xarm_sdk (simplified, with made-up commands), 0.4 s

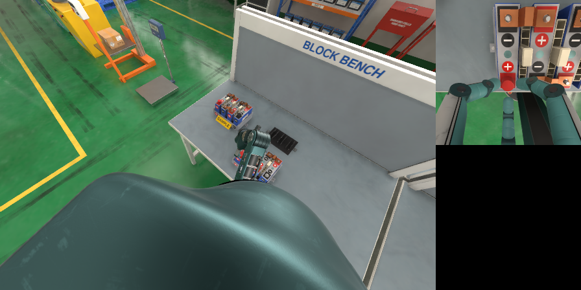R 438 115 146, 0 0 -100, -65 -76 0, 30, tips 0 -23 152, 20 12 153, -20 12 152. Base. Camera 85 36 822, 41 27 -87, 55 -84 0
arm.set_servo_cartesian([438.1, 115.5, 146.0, -179.8, -0.2, -40.4])
arm.set_gripper_position(173)
arm.move_thumb(0.0, -23.4, 152.4)
arm.move_index(20.2, 11.7, 152.5)
arm.move_middle(-20.2, 11.7, 152.5)
base.move(0.0, 0.0, 0.0)

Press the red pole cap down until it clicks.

arm.set_servo_cartesian([438.3, 115.7, 126.7, -179.8, -0.2, -40.4])
arm.set_gripper_position(174)
arm.move_thumb(0.0, -23.5, 152.3)
arm.move_index(20.2, 12.1, 152.5)
arm.move_middle(-20.2, 12.1, 152.4)
